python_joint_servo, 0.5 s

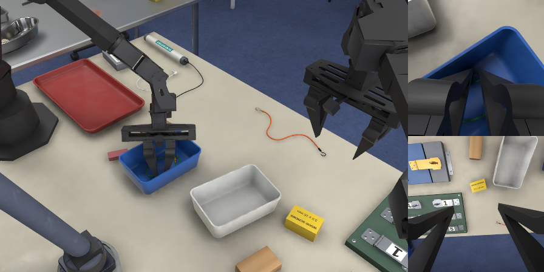R joints 42 12 74 1 95 43, 366 -189 223, -3 0 -100, 1 100 0, 66. L joints 53 18 113 36 50 78, 227 99 17, -30 -35 -89, -76 65 1, 10. Camera -96 -373 635, 51 54 -67, 73 -68 1
right.servo_j([0.735, 0.210, 1.300, 0.016, 1.656, 0.749])
right.gripper.move(0.066)
left.servo_j([0.918, 0.318, 1.965, 0.637, 0.865, 1.367])
left.gripper.move(0.010)

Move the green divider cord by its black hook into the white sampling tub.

left.servo_j([0.863, 0.135, 1.878, 0.548, 1.099, 1.497])
left.gripper.move(0.008)
